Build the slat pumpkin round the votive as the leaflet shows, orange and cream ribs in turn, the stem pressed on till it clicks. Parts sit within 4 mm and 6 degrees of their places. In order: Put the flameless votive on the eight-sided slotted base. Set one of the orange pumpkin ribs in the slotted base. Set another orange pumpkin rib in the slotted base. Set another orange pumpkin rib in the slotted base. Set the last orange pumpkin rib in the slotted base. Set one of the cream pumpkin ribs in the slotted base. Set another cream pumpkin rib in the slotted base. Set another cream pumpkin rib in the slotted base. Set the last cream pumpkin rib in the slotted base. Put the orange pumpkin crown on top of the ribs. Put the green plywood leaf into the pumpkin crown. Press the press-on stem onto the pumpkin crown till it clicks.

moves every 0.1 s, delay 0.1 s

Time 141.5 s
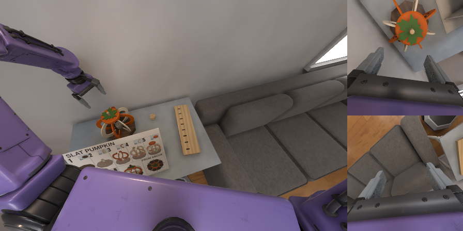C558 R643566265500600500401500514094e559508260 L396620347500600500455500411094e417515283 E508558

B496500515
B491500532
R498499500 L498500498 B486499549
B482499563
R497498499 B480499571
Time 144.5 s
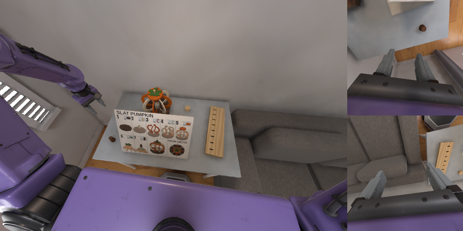C558 R643566265500600500401500514094e559508260 L395635339500600500444500417048e413518286 E508558

L496562467500517500500
L496560468501516500500
L497557469501515500500
L497550473501513500500
L498541478500511500500
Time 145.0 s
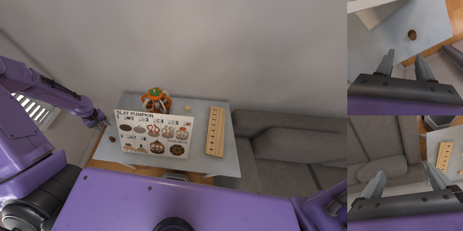C558 R643566265500600500401500514094e559508260 L393663325500600500425500434048e404531293 E508558

L498531483500509500500
L499523488500506500500
L499513493
L500505497500501500500
hold
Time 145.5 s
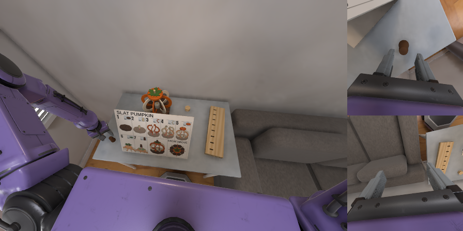C558 R643566265500600500401500514094e559508260 L392677317500600500417500445048e399541298 E508558

hold
hold
L502508501
L504517502
L504526502
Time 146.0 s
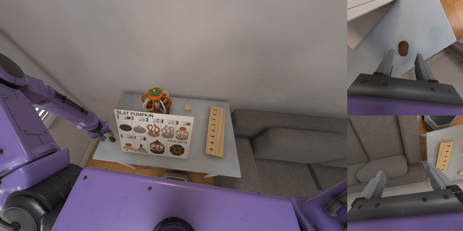C558 R643566265500600500401500514094e559508260 L393678317500600500417500445048e399541298 E508558

L502530501
L500528500
L500522500
L500513500
hold
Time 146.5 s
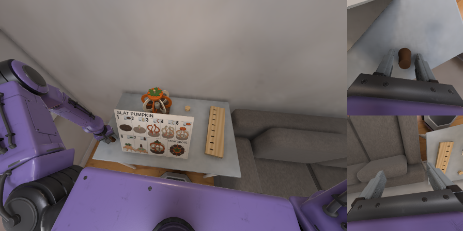C558 R643566265500600500401500514094e559508260 L394690318500600499417500445048e399552303 E508558

hold
hold
L500499500500500500460
L500500500500500500460
L500500500500500500466
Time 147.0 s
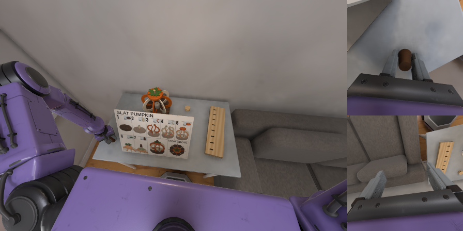C558 R643566265500600500401500514094e559508260 L393691318500600500417500445029e399553304 E508558

hold
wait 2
L500489500
L500478501
L501461503
L502450505
